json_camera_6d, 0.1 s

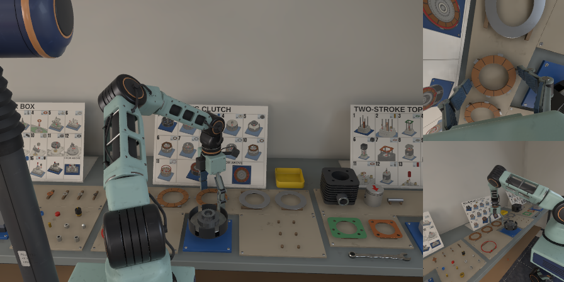R 3 194 1371, 1 88 47, 45 41 -79, 120. Base. Camera 824, -2 -88 -47
{"arm": {"position": [0.003, 0.194, 1.371], "rotation": [0.892, -0.223, 0.393, 0.452, 0.414, -0.791], "gripper": 0.120}, "base": [0.000, 0.000, 0.000]}

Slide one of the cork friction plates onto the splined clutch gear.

{"arm": {"position": [0.002, 0.184, 1.364], "rotation": [0.892, -0.224, 0.392, 0.452, 0.415, -0.790], "gripper": 0.117}, "base": [0.000, 0.000, 0.000]}
